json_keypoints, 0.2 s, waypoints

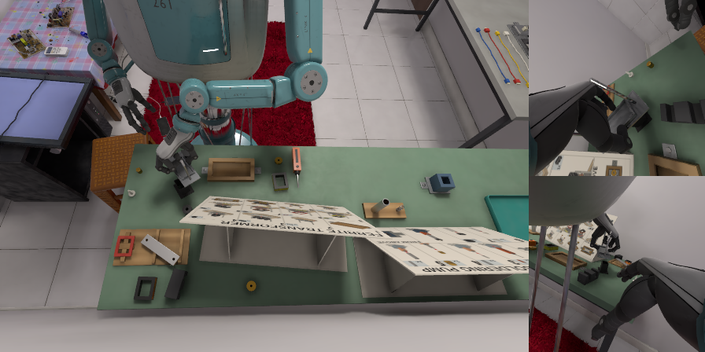R 189 -174 870, 26 49 -83, 94 8 34, 96, tips 15 -12 123, 21 106 124, 4 106 125. L 378 -42 894, 24 16 -96, -58 82 0, 21, tips 17 -22 107, 17 -72 108, 6 -45 63. Base. Camera 713 150 1558, -42 6 -90, 2 100 6
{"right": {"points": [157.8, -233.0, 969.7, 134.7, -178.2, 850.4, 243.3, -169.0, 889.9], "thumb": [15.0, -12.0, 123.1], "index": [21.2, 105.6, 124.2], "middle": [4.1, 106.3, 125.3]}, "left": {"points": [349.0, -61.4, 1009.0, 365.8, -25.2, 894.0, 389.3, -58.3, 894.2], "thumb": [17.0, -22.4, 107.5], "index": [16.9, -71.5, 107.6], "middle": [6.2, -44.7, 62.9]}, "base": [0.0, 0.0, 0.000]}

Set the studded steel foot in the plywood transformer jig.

{"right": {"points": [157.6, -232.8, 969.7, 134.6, -178.2, 850.3, 243.2, -169.0, 889.9]}, "left": {"points": [340.0, -25.2, 1006.2, 355.5, 8.7, 891.4, 374.7, -8.2, 891.8], "thumb": [17.3, -33.9, 102.7], "index": [18.8, -59.5, 102.6], "middle": [6.2, -44.8, 62.8]}}
